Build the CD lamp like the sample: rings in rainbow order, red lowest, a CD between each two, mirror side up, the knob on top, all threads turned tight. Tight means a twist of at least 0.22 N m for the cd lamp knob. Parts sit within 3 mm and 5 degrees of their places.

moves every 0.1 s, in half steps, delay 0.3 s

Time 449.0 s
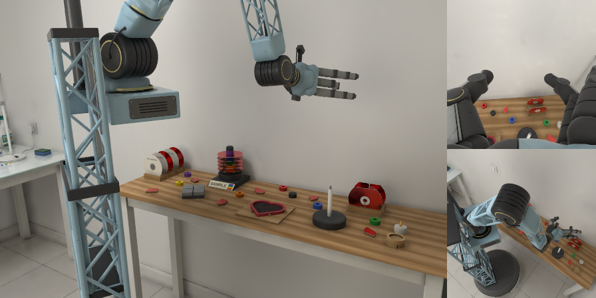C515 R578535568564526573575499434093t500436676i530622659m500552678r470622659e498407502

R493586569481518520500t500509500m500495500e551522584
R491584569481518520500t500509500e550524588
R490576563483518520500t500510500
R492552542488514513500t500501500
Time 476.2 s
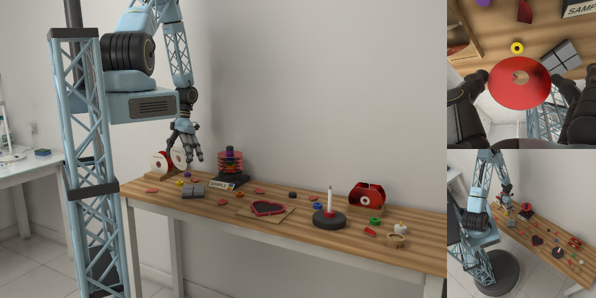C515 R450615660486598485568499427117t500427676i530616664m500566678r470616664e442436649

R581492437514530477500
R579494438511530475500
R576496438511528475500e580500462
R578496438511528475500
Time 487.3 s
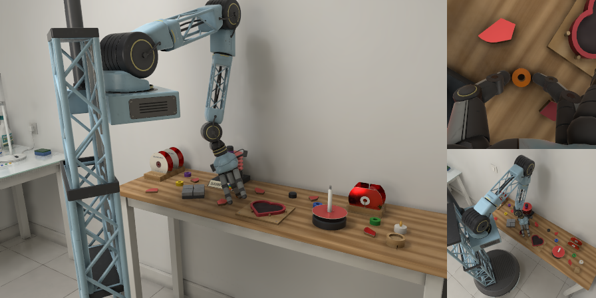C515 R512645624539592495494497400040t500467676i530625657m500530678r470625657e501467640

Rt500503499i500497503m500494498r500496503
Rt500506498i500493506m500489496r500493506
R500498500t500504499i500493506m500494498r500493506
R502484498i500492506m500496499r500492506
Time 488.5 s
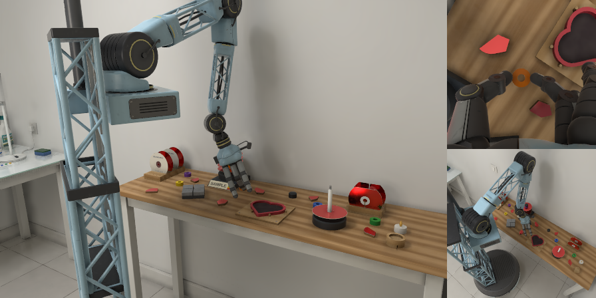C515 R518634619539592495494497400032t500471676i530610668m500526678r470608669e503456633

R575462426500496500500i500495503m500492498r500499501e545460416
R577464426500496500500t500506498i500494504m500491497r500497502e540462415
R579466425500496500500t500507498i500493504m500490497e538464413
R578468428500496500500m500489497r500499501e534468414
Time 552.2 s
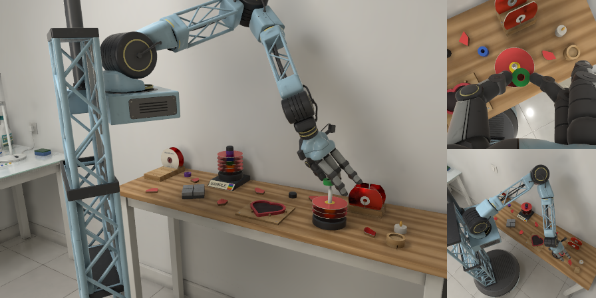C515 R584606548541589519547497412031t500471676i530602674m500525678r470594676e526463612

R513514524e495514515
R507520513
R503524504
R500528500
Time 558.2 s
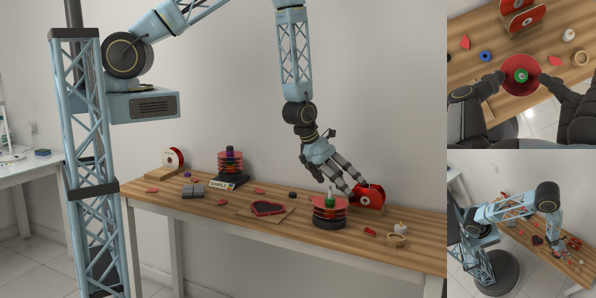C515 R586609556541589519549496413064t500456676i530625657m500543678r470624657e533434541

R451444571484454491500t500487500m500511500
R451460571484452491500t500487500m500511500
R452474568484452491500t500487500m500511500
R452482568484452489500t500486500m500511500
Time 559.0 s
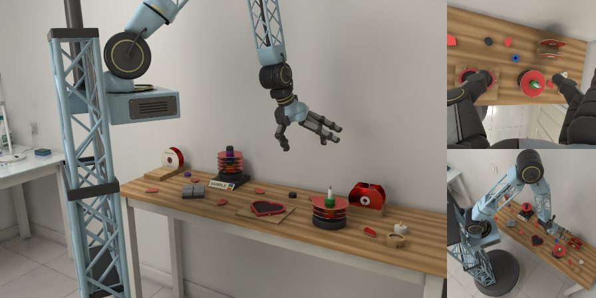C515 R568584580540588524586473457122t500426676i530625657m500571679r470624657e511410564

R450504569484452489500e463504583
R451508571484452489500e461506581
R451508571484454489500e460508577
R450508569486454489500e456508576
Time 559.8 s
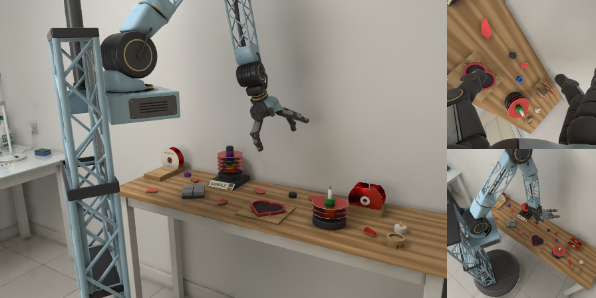C515 R548584610536589529585456528130t500422676i530625657m500575679r470624657e495410597

R448508565485454487500
R446508566485452487500
R444506566485452487500e430512561
R445508564485452487500e428514559
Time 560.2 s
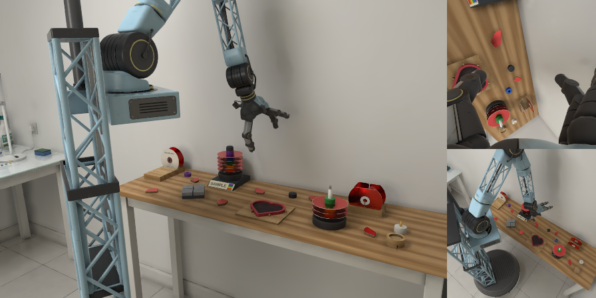C515 R537585624534589532565454560130t500422676i530625657m500575679r470624657e484413611

R443508564485452487500e427514553
R443508564487452486500
R443506562487454486500
R442508560487454486500
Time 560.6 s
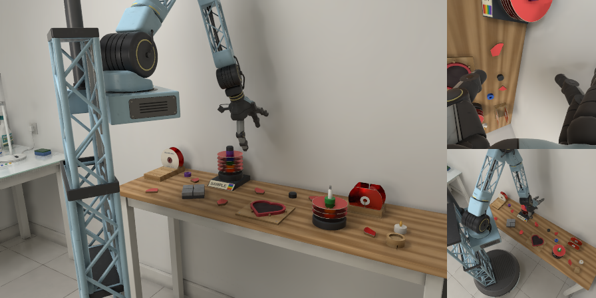C515 R526587637531589533535457583130t500422676i530625657m500575679r470624657e470415624

R441508563487452484500
R441508561487452484500
R439506561487452486500e418518530
R440506559489454486500e419518526
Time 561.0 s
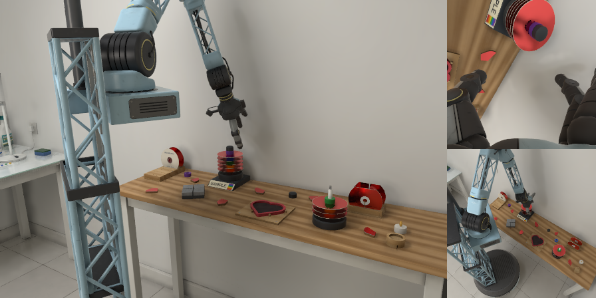C515 R515588649528589534505463593130t500422676i530625657m500575679r470624657e455418633

R440508559489452484500
R436508559489452484500
R434508560489452484500
R429508563489454486500
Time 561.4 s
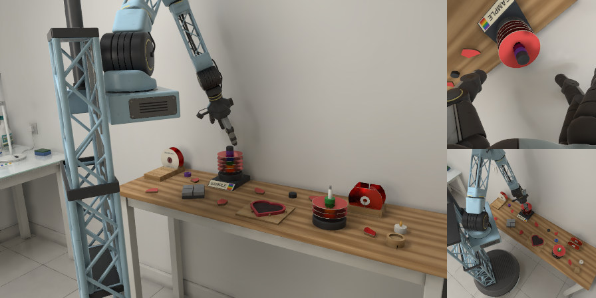C515 R501590663525590535465474590130t500422676i530625657m500575679r470624657e438421639

R420508569489456486500
R414510572491460487500
R411510575494468489500e421518503
R413512574497476493500e431520503
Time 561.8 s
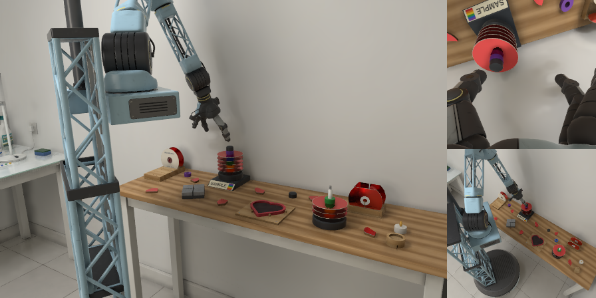C515 R488592676523590536433487574130t500422676i530625657m500575679r470624657e423425642

R412514572497486494500
R412516572500494498500
R412516572500498500500
R412520570
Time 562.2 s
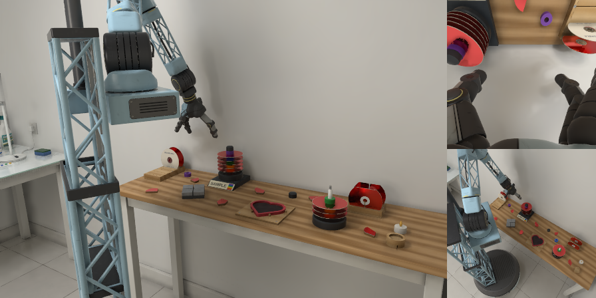C515 R472594690522591536418497557130t500422676i530625657m500575679r470624657e408428643

R414526570
R415534568
R424542562
R442548548
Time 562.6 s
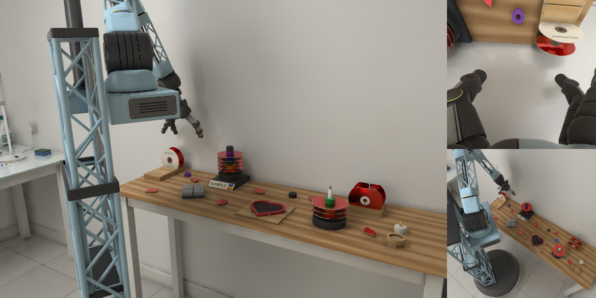C515 R451598707521591536415499553130t500422676i530625657m500576679r470624657e400432644

R465544529
R484532513
hold
hold
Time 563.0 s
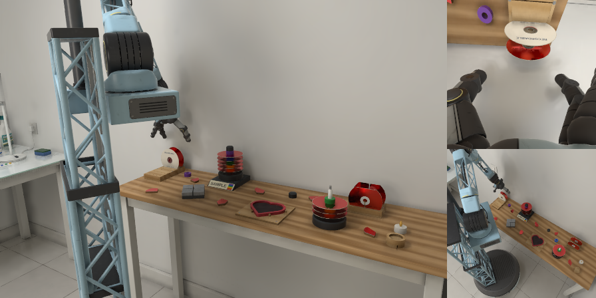C515 R436607720522591536415499553130t500422676i530625657m500576679r470624657e394441648

hold
hold
hold
hold
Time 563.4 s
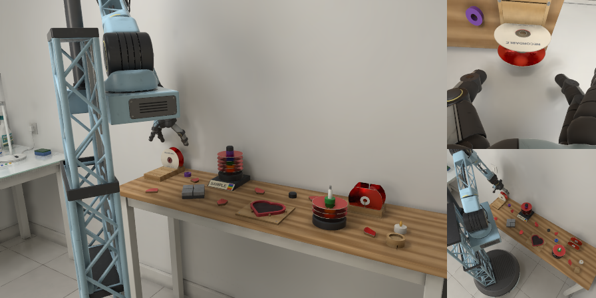C515 R434611722521591536415498553130t500422676i530625657m500576679r470624657e391446649

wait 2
R500516500
R500534500
R498558500
R498570500
R498572498
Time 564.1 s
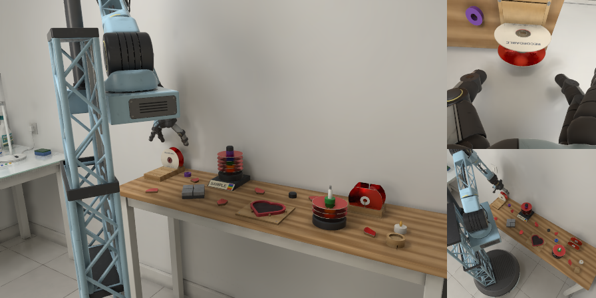C515 R434612722521591537415498553130t500422676i530625657m500576679r470624657e391447650

R498560500
R500544500
R502530500
R502516498
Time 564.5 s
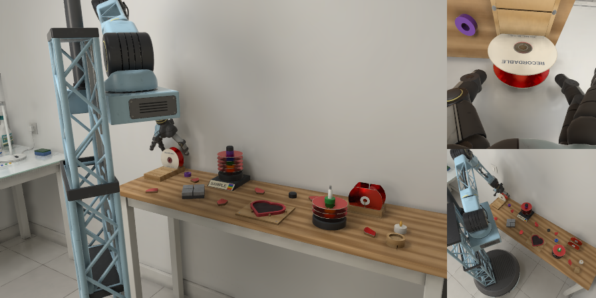C515 R434625722521591536415499553130t500422676i530625657m500576679r470624657e387459654

hold
hold
hold
Rt500504500m500498499
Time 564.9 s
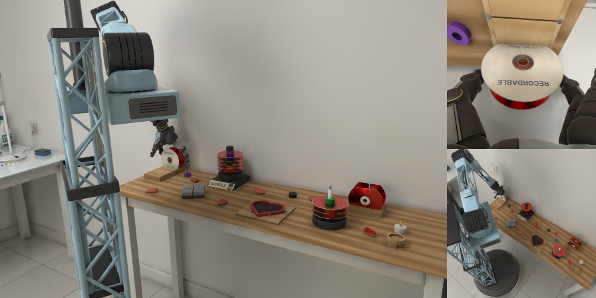C515 R434632722521591536415499553130t500422676i530625657m500576679r470624657e385466656

R498500500t500505500m500495499
Rt500505500m500492499
Rm500495500
Rt500502500m500495500
Rt500502500
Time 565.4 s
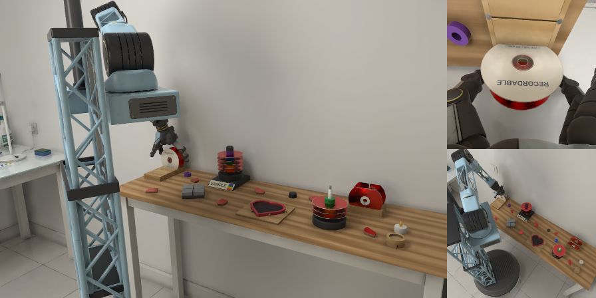C515 R433632722521591536415498553125t500425676i530625657m500573678r470624657e385466656

Rt500500501i500499501m500495501r500499501
Ri500495504m500496501r500496504
R500496500t500503501i500494505m500495501r500494505
R500486500i500494505r500495504
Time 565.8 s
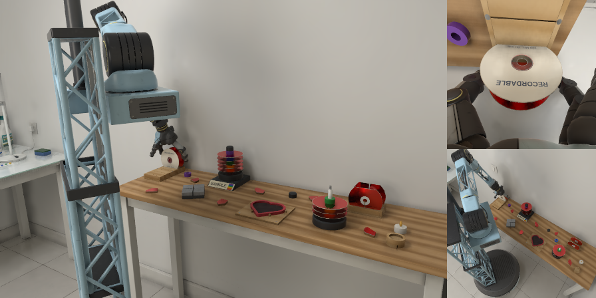C515 R433632722521591536415498553117t500427675i530625657m500568678r470624657e385466656

R502476500i500496504
R502468498t500503500i500497503r500497502
R502464498
R502456500i500502499
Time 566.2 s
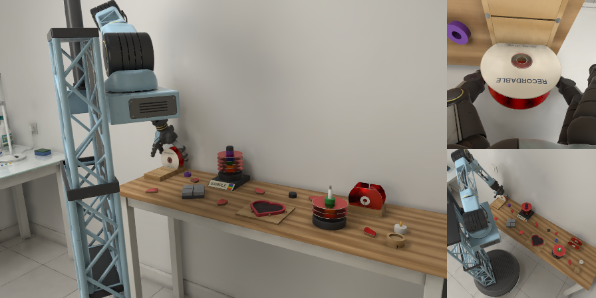C515 R433631722521591537415498553117t500426676i530619662m500566678r470618662e385465655

R502446500
R505426493
R509406486
R524394475
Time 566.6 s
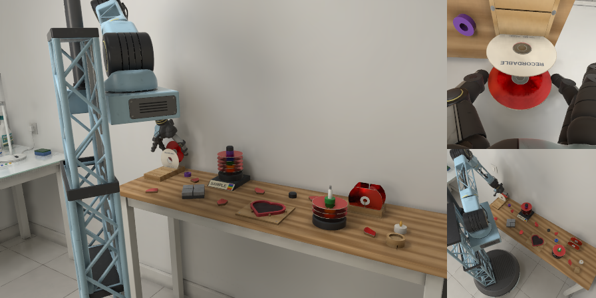C515 R434623722521591537415498553116t500427676i530617663m500566678r470616664e387458653

R537398460500504500500
R550412445502510502500
R558426434505518503500
R567442426507530505500
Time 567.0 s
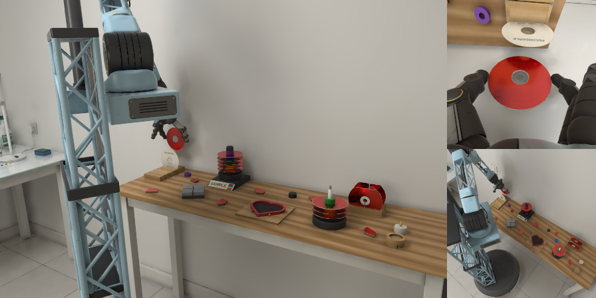C515 R437603718521590537415498553116t500427676i530618663m500566678r470616664e393441647

R572454421511540506500
R572466419516548507500e470482473
R572476419520556508500e466494482
R569484423522560510500e468504492
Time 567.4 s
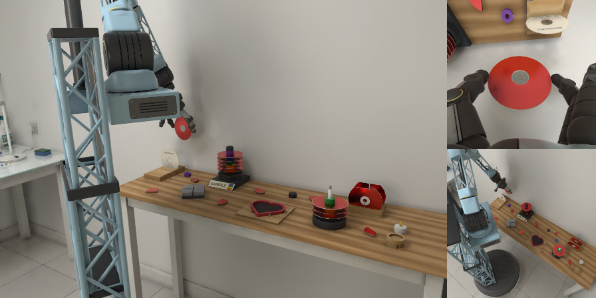C515 R449589704524589537425493566116t500427676i530618663m500566678r470616664e396426638

R567490426522562510500
R563496428522562510500
R561498429524562508500
R564500430526562507500
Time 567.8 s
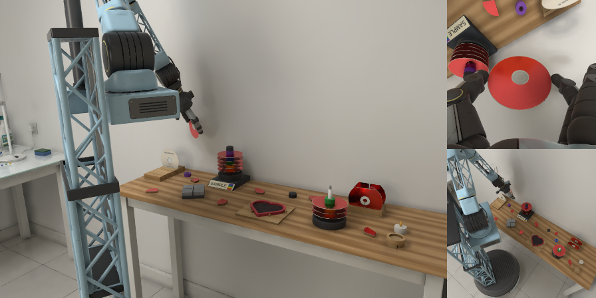C515 R464584688533586539458477588116t500427676i530618663m500566678r470616664e392423634

R563504428528560507500
R563506428528560507500
R563508428528558507500e515526526
R561508429530558506500e522528528
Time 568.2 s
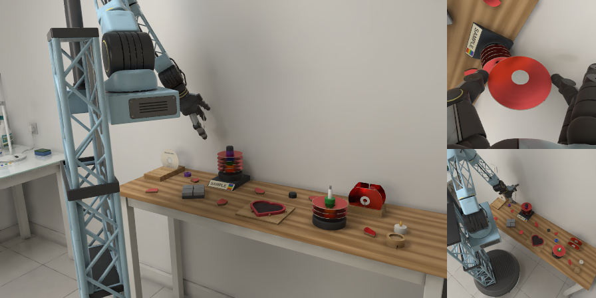C515 R477583673545582537501458591116t500427676i530618663m500566678r470616664e391425635

R563510428531558504500e535528532
R563512428531558504500e545526534
R565514428531558504500
R564514430533558504500
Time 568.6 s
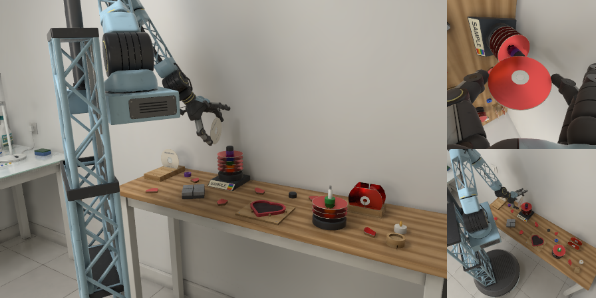C515 R491585658556577533539441571116t500427676i530618663m500566678r470616664e395430640

R564514430535556501500
R563516428535556501500e573536531
R563518428535554499500
R565518428536554497500
